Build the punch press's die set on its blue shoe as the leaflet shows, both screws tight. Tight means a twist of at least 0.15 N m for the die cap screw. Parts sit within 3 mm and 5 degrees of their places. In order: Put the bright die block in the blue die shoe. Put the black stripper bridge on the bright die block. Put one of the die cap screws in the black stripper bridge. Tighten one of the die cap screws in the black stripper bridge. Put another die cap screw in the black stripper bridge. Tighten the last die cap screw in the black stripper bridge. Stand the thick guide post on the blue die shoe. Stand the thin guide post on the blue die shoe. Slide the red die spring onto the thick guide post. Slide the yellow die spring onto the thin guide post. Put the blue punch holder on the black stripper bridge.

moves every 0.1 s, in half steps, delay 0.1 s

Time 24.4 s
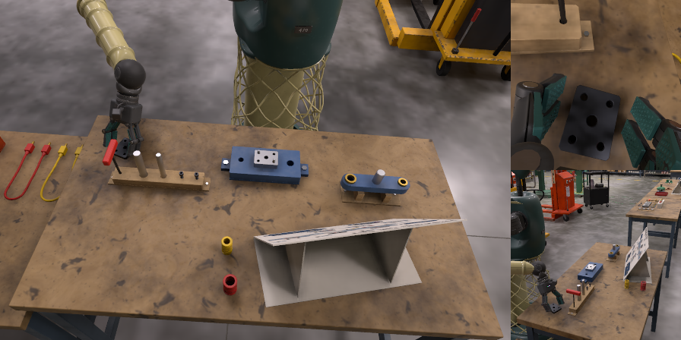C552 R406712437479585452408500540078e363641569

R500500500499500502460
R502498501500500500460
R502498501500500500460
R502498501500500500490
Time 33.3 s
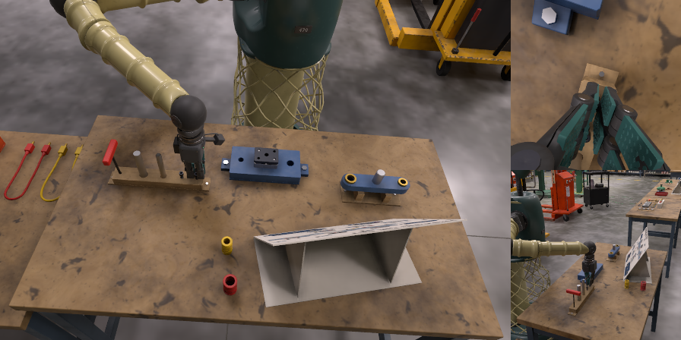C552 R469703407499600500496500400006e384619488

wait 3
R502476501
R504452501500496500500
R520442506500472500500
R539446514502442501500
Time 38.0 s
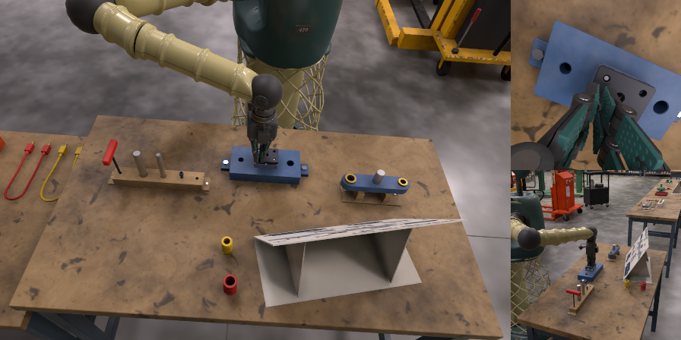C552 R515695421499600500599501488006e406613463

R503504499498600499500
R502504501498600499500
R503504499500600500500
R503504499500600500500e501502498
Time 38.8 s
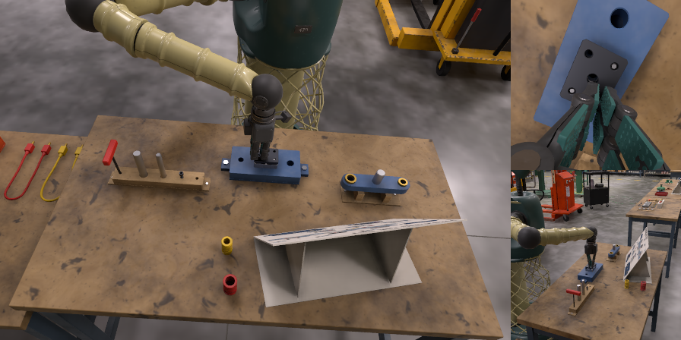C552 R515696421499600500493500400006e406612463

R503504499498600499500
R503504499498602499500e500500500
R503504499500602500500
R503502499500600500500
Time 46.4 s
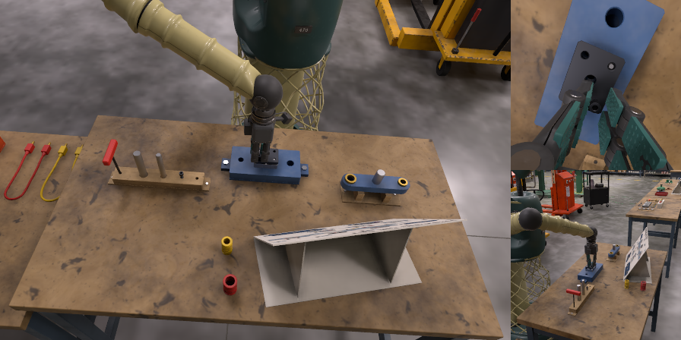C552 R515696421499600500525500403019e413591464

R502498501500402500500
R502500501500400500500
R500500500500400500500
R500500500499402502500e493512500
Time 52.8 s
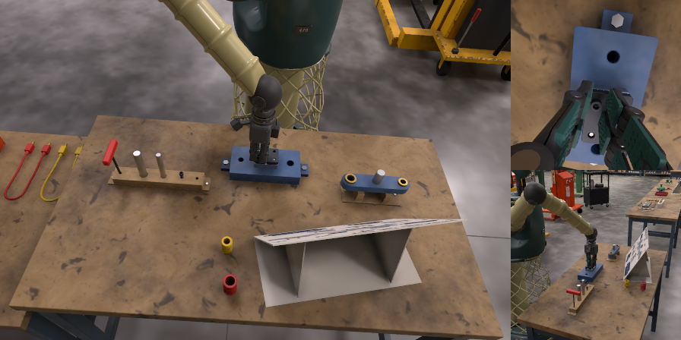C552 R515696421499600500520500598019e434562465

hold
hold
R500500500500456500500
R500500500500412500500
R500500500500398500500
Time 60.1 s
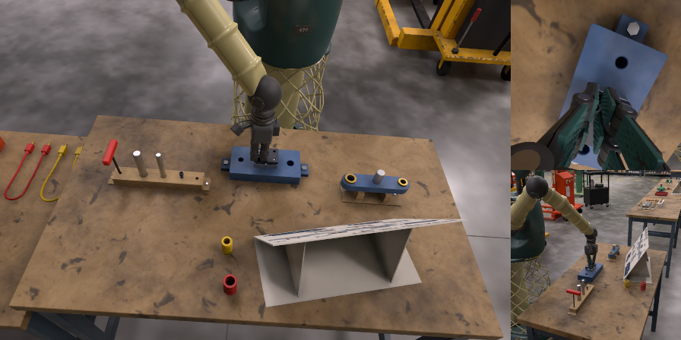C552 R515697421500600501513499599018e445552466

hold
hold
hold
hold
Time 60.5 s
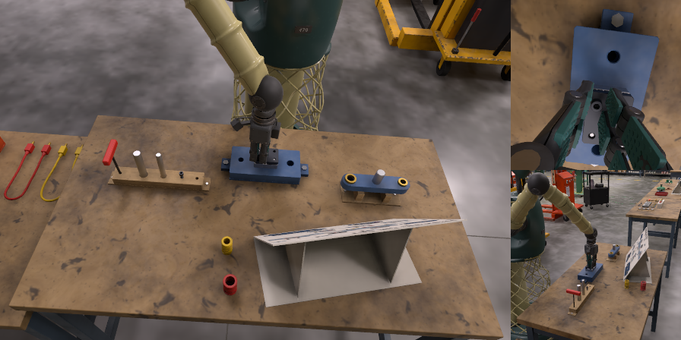C552 R515697421499600500520500598019e446552466

R500500500500452500500
R500500500500406500500
R500500500500392500500
R502500501500392500500
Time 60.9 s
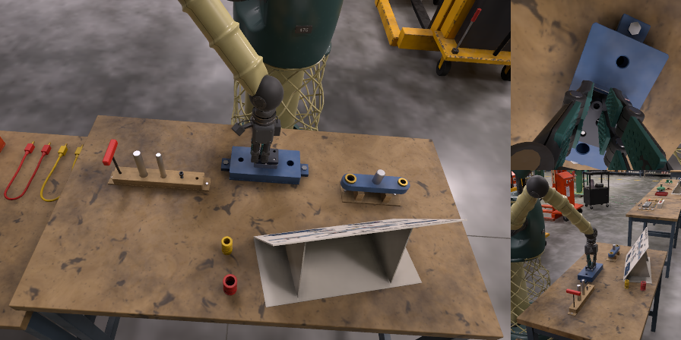C552 R515697421499600500475500597019e438558465

R502500501500394500500
R502500501500396500500
R500500500500396500500
R500500500500396500500
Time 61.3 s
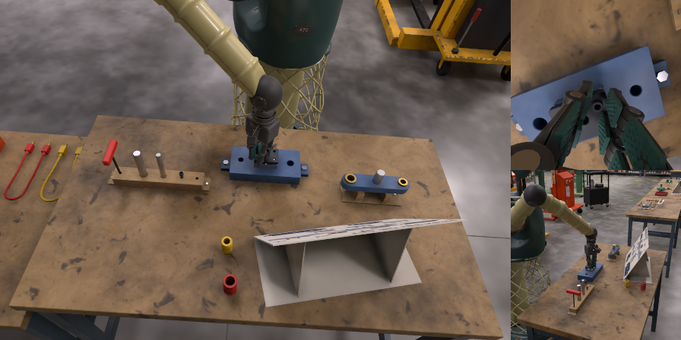C552 R515697421499600500412499548019e429567464

R502500501500396500500
R502500501500398500500
R499500502502396501500e473536497
R500500500500396500500e468544498
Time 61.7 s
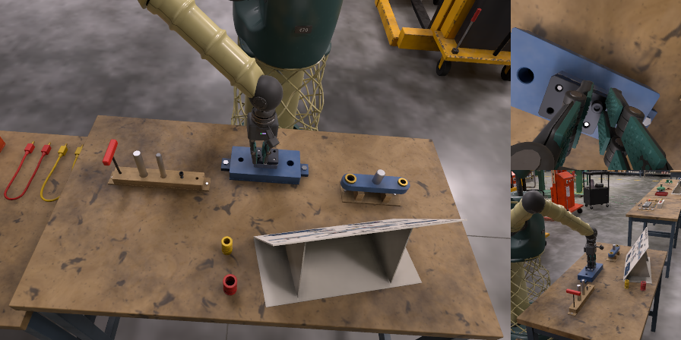C552 R515697421499600500404499471019e424574464

R500500500500398500500
R500500500500400500500
R502500501500402500500
R502500501500402500500
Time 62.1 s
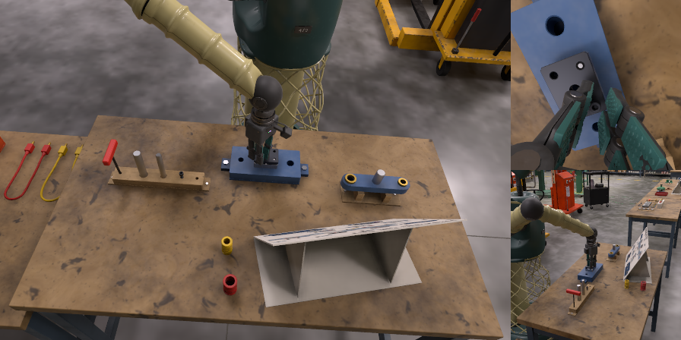C552 R515697421499600500453500412019e419580464

R502500501500402500500
R500500500500400500500
R500498500500400500500
R502500501500402500500
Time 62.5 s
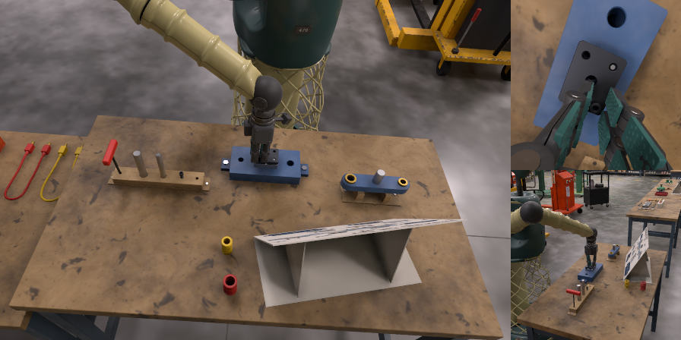C552 R515697421499600500527500404018e417584464

R502500501500402500500
R502500501500402500500
R500500500500402500500
R500500500500400500500
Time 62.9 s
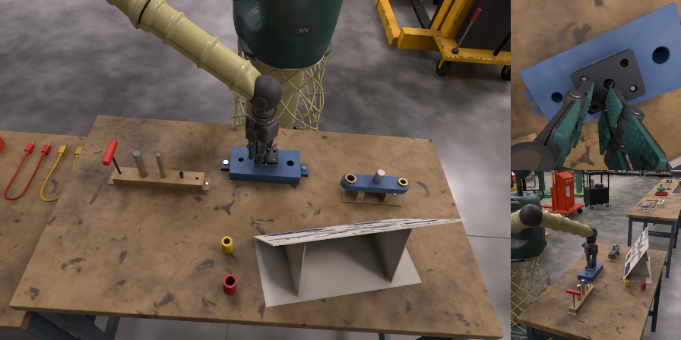C552 R515697421500600500586500448018e415587463

R502500501499400502500e492518497
R502500501499402502500
R503498499500402500500
R500500500500400500500
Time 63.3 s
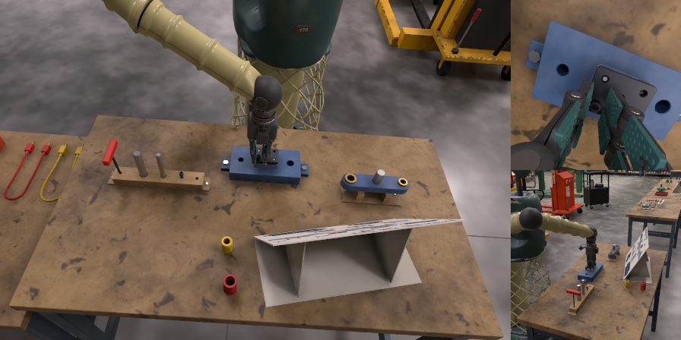C552 R515697421499600500598501522018e414590463

R500500500500402500500
R500500500500408500500
R500500500500444500500
R502500501500480500500
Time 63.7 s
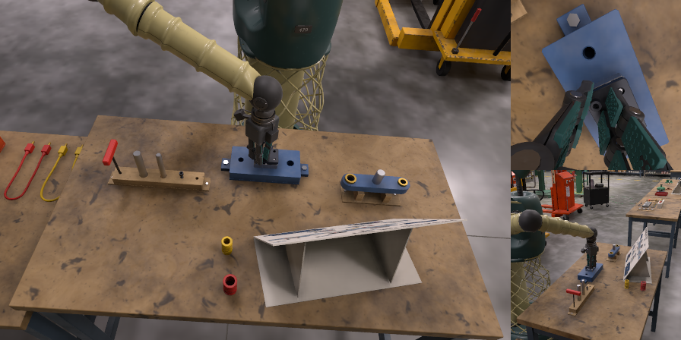C552 R515697421500600500561500580019e413592463

R502498501
R502498501500500500481
hold
hold
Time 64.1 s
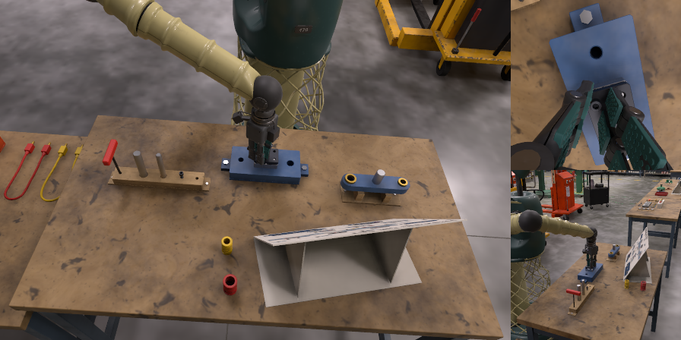C552 R515697421500600500557500582012e412592463

hold
hold
hold
R503500499500544500500
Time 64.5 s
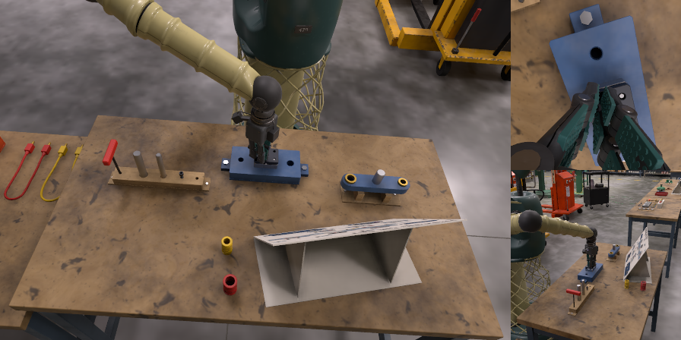C552 R514697421500600500558500582006e412592463

R503500499500586500500e506494499
R503500499500598500500
R503500499500600500500
R503500499500600500500
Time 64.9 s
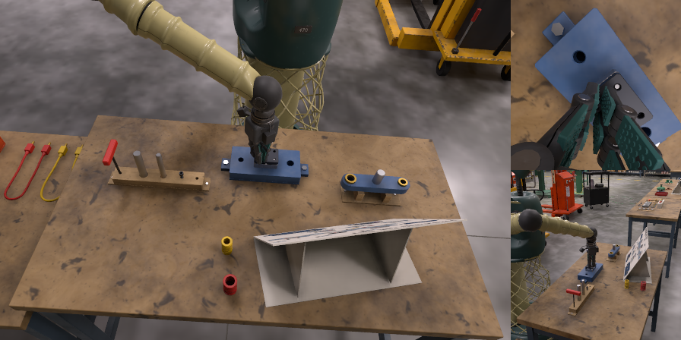C552 R514697421499600500594500535006e414590463

R503500499500600500500
R503498499500600500500e504490501
R503498499500600500500
R503500499500600500500
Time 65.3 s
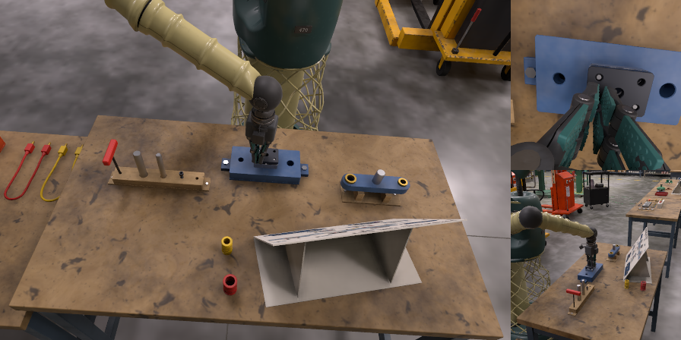C552 R514697421499600500592501460006e415587463

R503500499500600500500
R503500499500600500500
R503500499500600500500e507488500
R503500499500600500500
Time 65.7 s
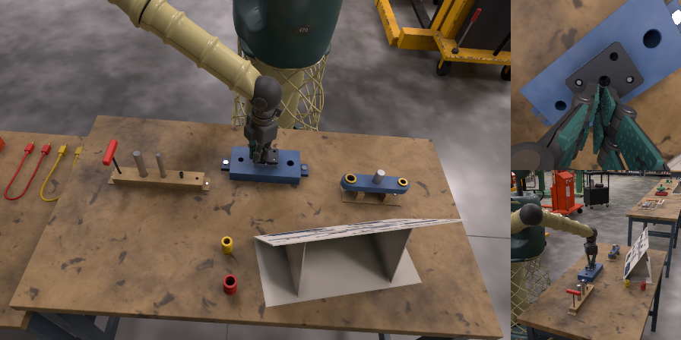C552 R514697421499600500540501408006e417584463

R503500499500602500500
R503500499500602500500
R503500499498600499500
R503500499498600499500
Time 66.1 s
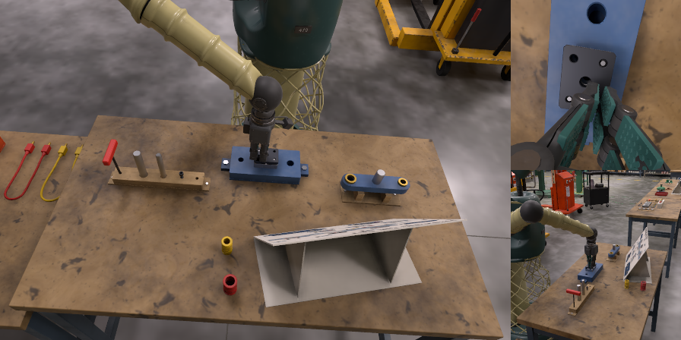C552 R514697421499600500465500406006e419580464

R504500501500600500500e542442502
R504500501500602500500e570410506
R503500499499604502500
R503500499499604502500
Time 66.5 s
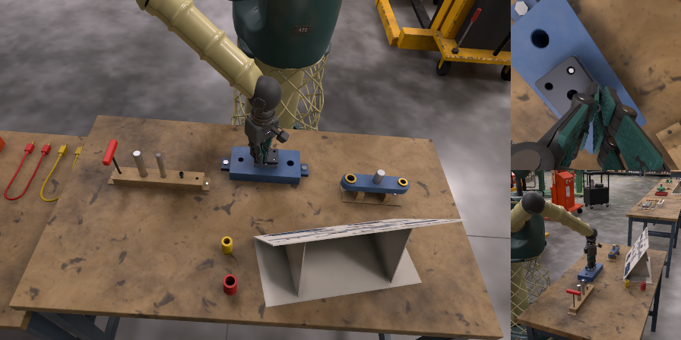C552 R514697421499600500409500458006e430566465

R503500499500606500500e541458503
R503500499498606499500
R503500499500604500500
R503500499500606500500
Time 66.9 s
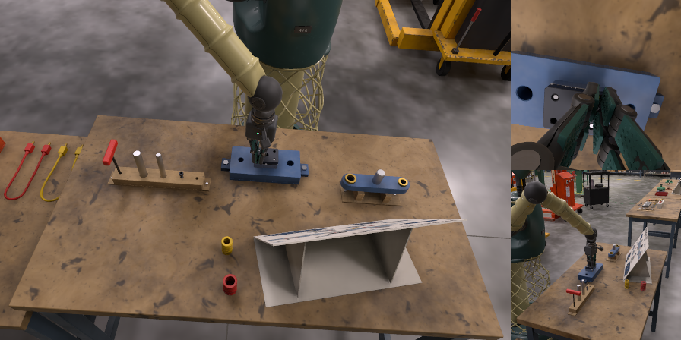C552 R514697421499600500407499536006e438558466

R503500499500608500500
R504500498500610500500
R504500498499610502500
R504500498499610502500
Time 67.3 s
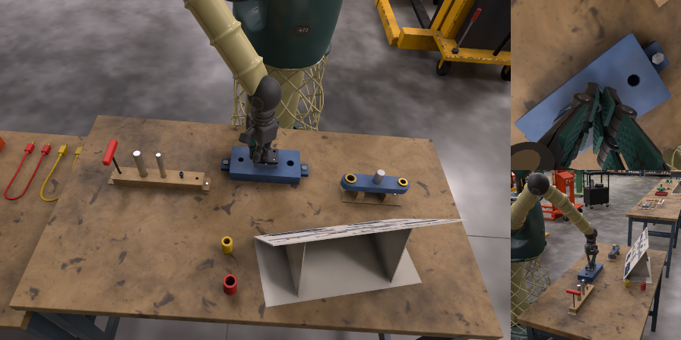C552 R514697421500600501463499593006e452548467

R504500498500598500513
R504500498500558500500
R504498498499518502500
hold
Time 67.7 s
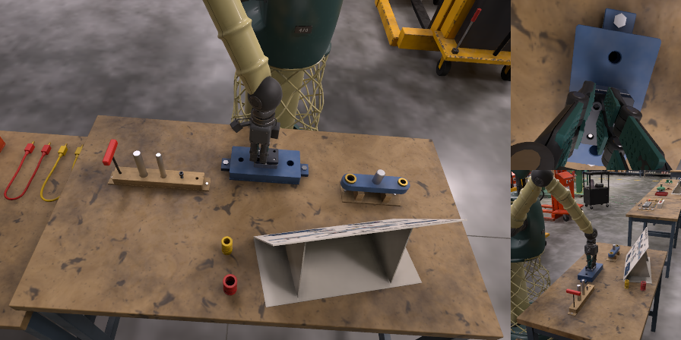C552 R515697421500600501520499598019e461542468

hold
R499500502500500500500
hold
hold
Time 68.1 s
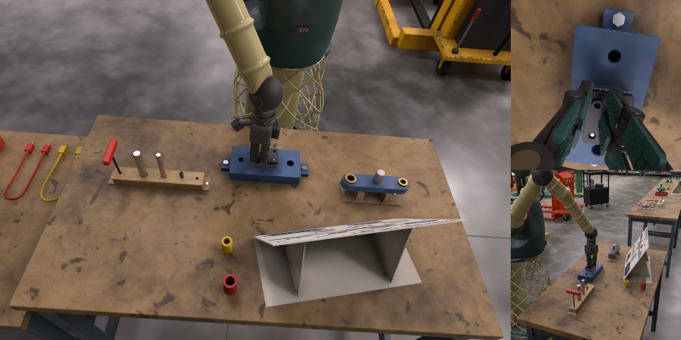C552 R515697421499600500520500598019e461542468

R499500502500492500500
R501500503500454500500
R502500501500412500500
R500500500500394500500
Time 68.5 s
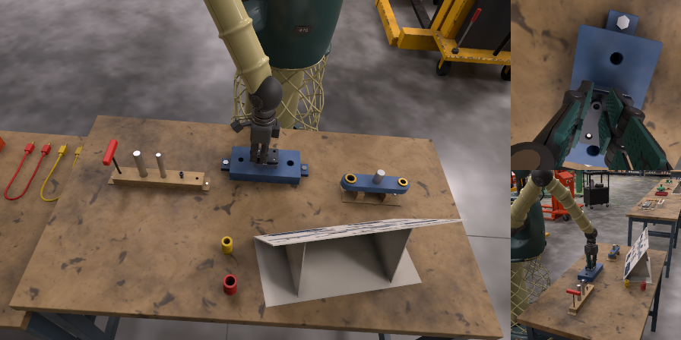C552 R515697421499600500495500600019e454546467

R500500500500390500500
R500500500500392500500
R502500501500392500500e448542492
R500500500500394500500
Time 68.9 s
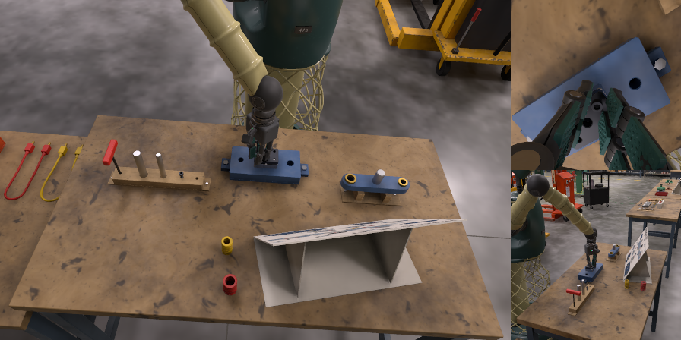C552 R515697421499600500423499563019e440556466

R500500500500396500500
R502500501500398500500
R502500501500396500500
R502500501500396500500
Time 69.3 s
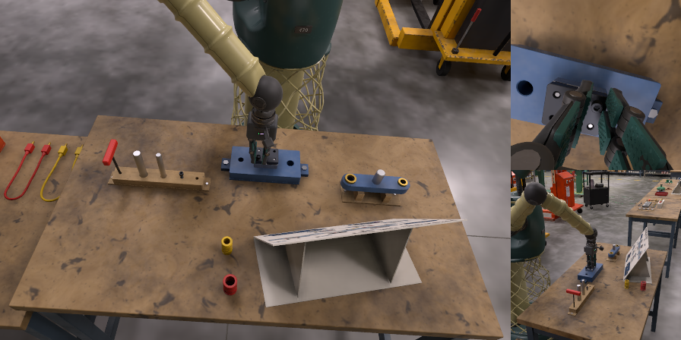C552 R515697421500600500401500488019e431565465

R500500500500396500500
R500500500500396500500
R500500500500398500500
R502502501500398500500e476536496
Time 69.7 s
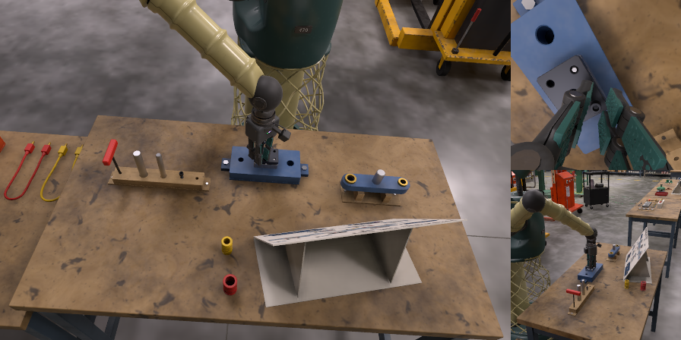C552 R515697421500600500439500421019e425572464

R502500501500396500500e473540497
R500500500500398500500
R500500500500400500500
R502500501500400500500
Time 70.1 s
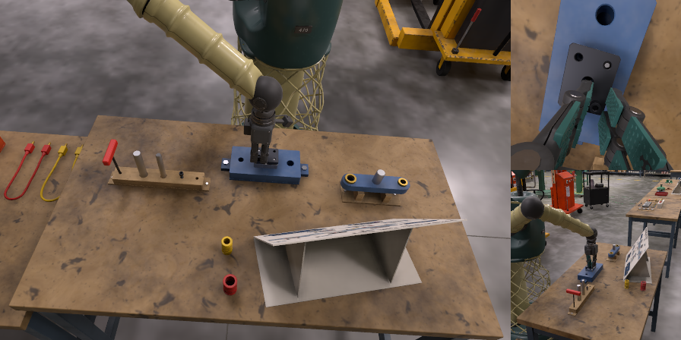C552 R515697421500600500513500401019e420579464

R502498501499400502500
R502500501499402502500
R500500500500402500500
R500500500500402500500
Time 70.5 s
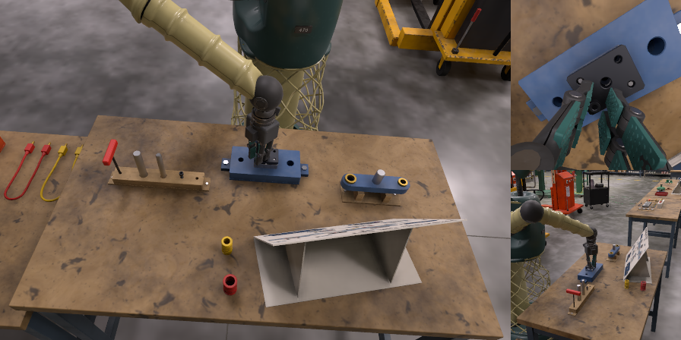C552 R515697421499600500578501438019e418583463

R502500501500402500500
R502500501502400501500
R500500500502400501500
R500500500500400500500
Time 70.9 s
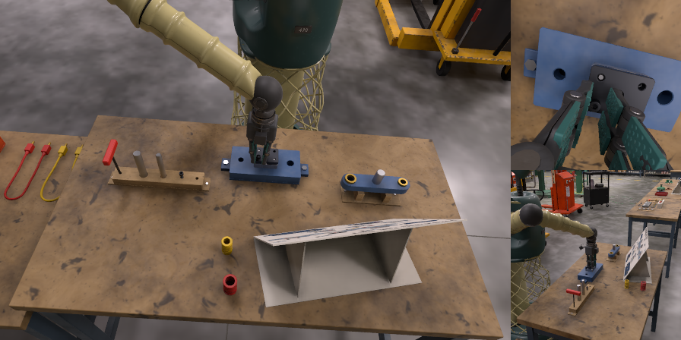C552 R515697421499600500600501509019e416586463

R502498501500402500500e488520499
R502500501500402500500e484532499
R500502500500416500500
R500500500500458500500
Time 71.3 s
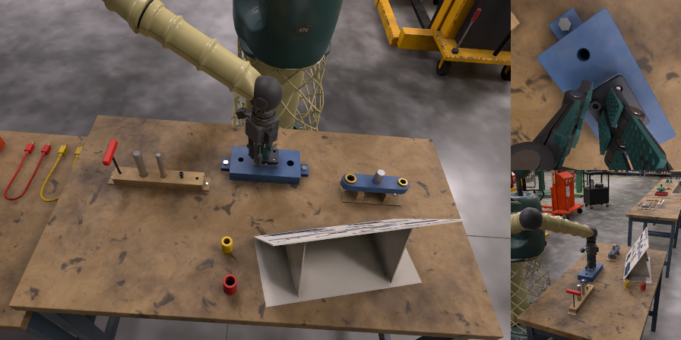C552 R515697421499600500567500574019e413592463

hold
hold
R502500501500500500481
R500500500
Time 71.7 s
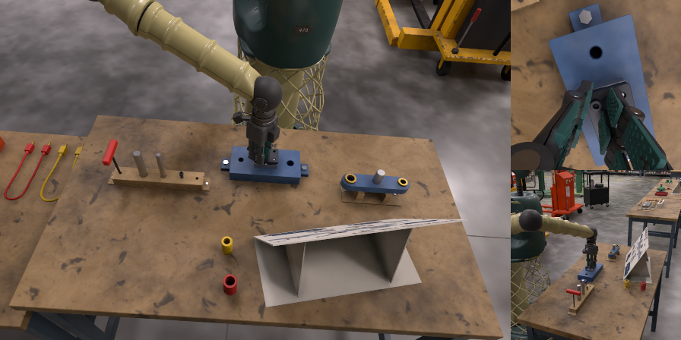C552 R515697421499600500558500581019e413592463

hold
hold
hold
hold
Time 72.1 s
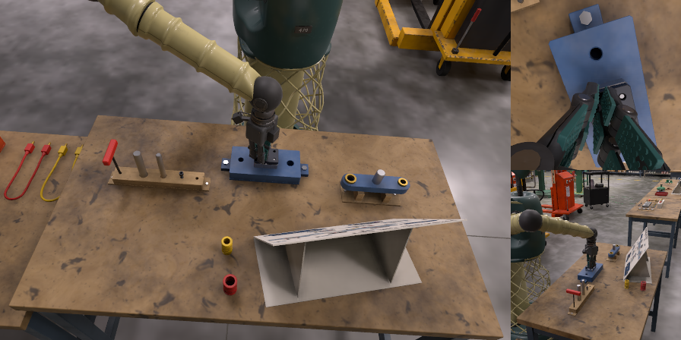C552 R515697421499600501558500582006e413592463

R503498499500542500500
R503498499500584500500e503494499
R503498499498598499500
R503498499498600499500
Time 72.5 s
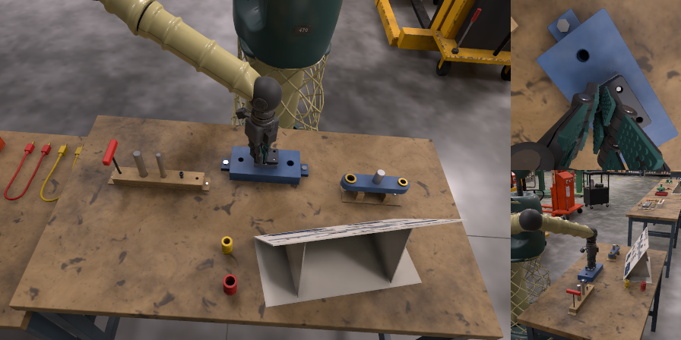C552 R514697421499600500590500544006e414590463

R503498499500600500500
R503498499500600500500
R503498499500600500500
R503498499500600500500e507490500
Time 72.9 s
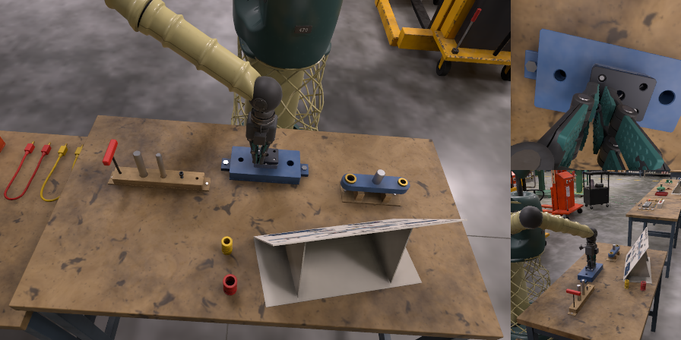C552 R514697421499600500592501460006e415587463

R503498499500600500500
R503498499500600500500
R503498499500600500500
R503498499500600500500
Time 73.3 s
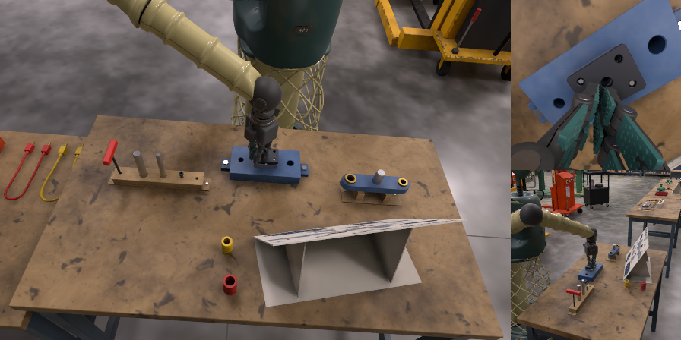C552 R514697421499600501547501412006e417584463

R503498499500598500500e510486499
R503498499500600500500
R503498499500600500500
R503498499500600500500
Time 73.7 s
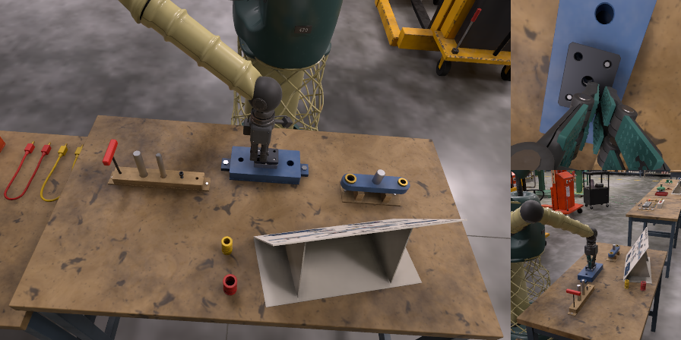C552 R514697421499600501474500404006e419580463

R504498501500598500500e545436504
R504498501499600502500e570406506
R503498499499602502500e560426506
R503498499499604502500
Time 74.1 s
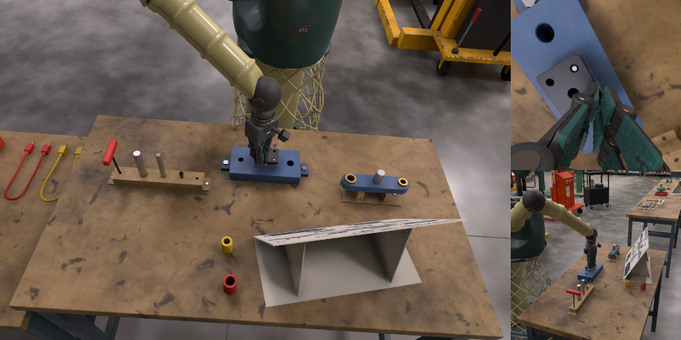C552 R514697421499600500414500449006e430566464

R503498499500604500500
R503498499500604500500
R503498499500608500500
R503498499499610502500
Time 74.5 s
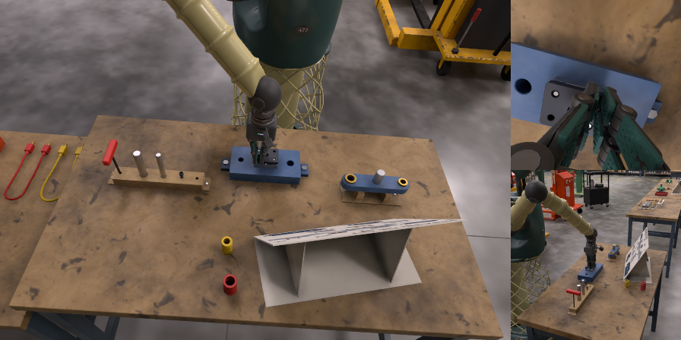C552 R514697421500600501404499527006e439558465

R503498499499610502500
R504498498500608500500
R504498498500608500500
R504498498497608501500
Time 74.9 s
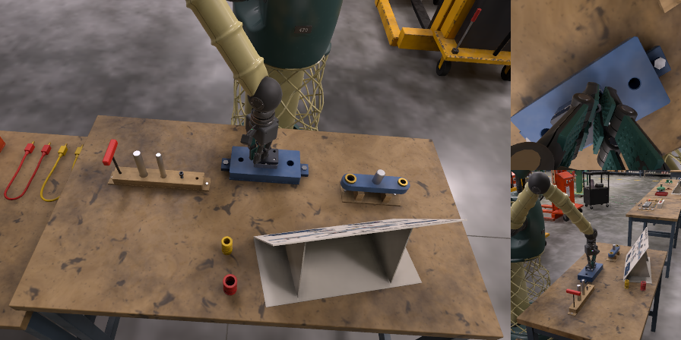C552 R514697421500600501456499590006e451548467

R504498498499608502500
R504498498500596500500
R504498498498554499500
hold
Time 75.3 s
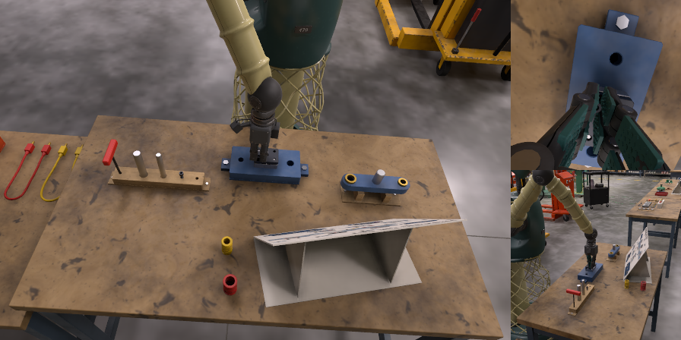C552 R514697421500600501519499598006e464541469

R504498498499502502500
hold
hold
R504498498500500500512
hold
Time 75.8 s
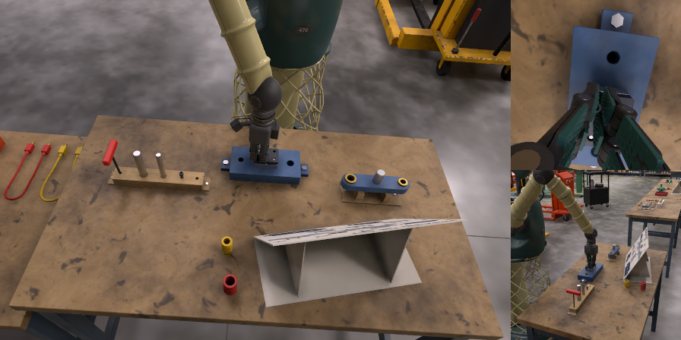C552 R514697421499600501520499598006e465541468

hold
hold
R499500502499486502500
R499500502500448500500
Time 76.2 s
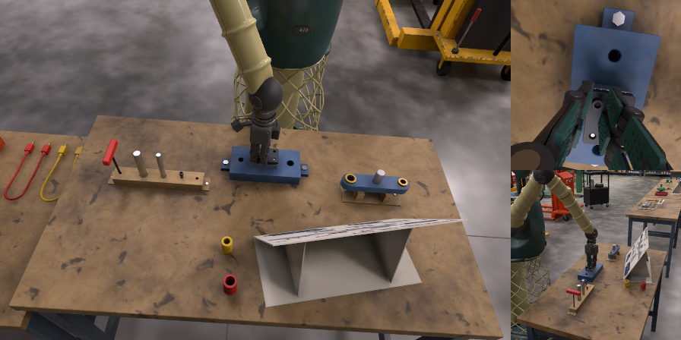C552 R515697421499600501519500598019e465541468

R499500502500414500500
R497502501500402500500e433536492
R500500500500400500500
R502500501500400500500
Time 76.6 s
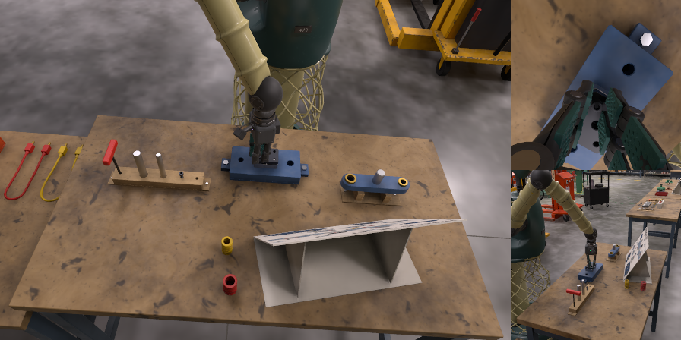C552 R514697421499600500456499590019e450549467

R502500501500400500500
R500502500500400500500
R500500500500400500500
R502500501500400500500
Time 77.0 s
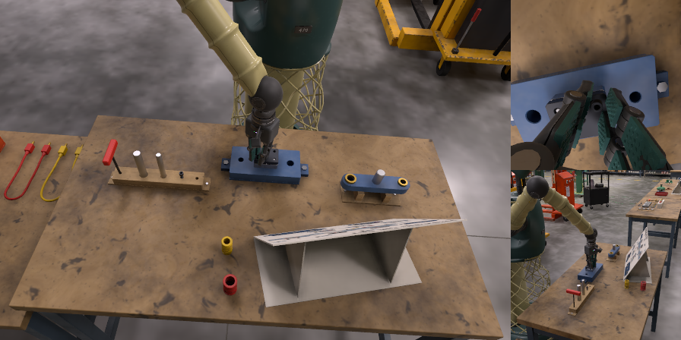C552 R515697421499600500406499534019e437559465

R502500501500400500500
R502500501500400500500e472530496
R500500500500400500500
R500500500500400500500
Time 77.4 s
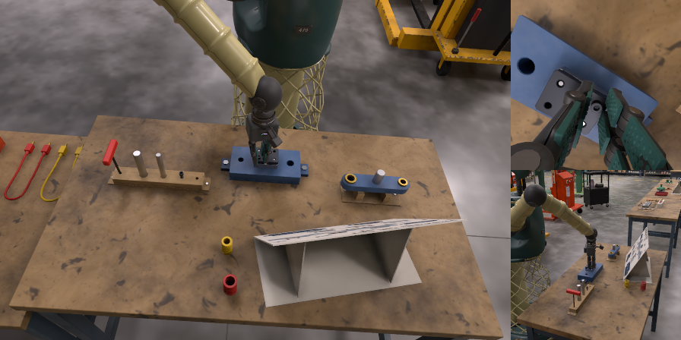C552 R515697421499600500409500458019e430566464

R502502501500400500500
R500500500500400500500
R500500500500400500500
R502500501500400500500
